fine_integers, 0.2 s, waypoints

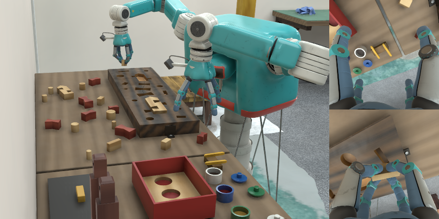R 239 -518 96, -9 2 -100, -99 -7 8, 14, tips 0 -12 120, 14 0 122, 0 15 123, -15 0 122. L 418 282 182, 0 0 -100, 0 -100 0, 126, tips 0 73 123, 73 0 123, 0 -73 123, -73 0 123. Base. Camera 1116 1192 599, -51 -78 -36, -85 53 3
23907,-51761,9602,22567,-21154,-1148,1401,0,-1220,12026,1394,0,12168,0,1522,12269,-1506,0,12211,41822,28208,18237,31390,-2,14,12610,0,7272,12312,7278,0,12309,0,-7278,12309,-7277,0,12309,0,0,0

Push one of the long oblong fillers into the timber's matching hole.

23907,-51761,9602,16802,-25145,-2132,31,0,1497,9912,-2444,0,8558,0,-2524,8426,2457,0,8495,41869,28107,18157,31429,-8,-4,12610,0,7272,12312,7279,0,12309,0,-7280,12308,-7279,0,12309,111,0,0
